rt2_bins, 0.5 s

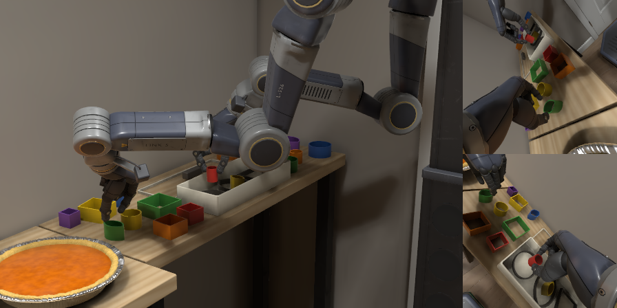R 416 67 87, 0 0 -100, 95 30 0, 10, tips 15 30 124, 15 64 125, 6 45 63, -10 43 56, -22 42 51. L 465 322 57, 34 3 -94, -10 100 0, 18, tips 15 -24 125, 16 -70 126, 6 -44 74, -10 -40 66, -21 -39 59. Base. Camera -519 1290 611, 56 -77 -31, -81 -58 -1

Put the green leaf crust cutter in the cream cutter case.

0 130 128 114 129 126 128 255 128 128 128 128 128 128 128 128 128 128 128 128 128 128 128 128 129 123 128 128 123 194 128 129 128 128 127 128 128 128 128 128 128 128 128 128 128 128 128 128
